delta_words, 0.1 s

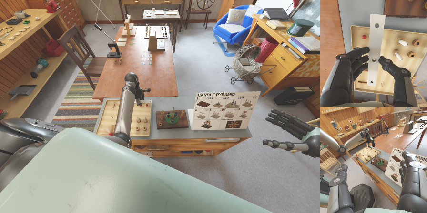R 400 390 169, -77 27 58, 63 14 77, 126, tips 0 -75 145, 23 74 147, 0 74 147, -23 74 147. L -151 699 521, 6 100 7, 2 7 -100, 20, tips 0 20 144, 23 -18 146, 0 -17 147, -23 -17 146. Base. Head 22 56. Camera 835, 0 83 56, 100 0 0

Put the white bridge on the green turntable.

R right 0 tipaway 0 L right 48 up 21 near 12 ccw 1 close 15t500474488i500514495m500515494r500514495 B500500500 E500499
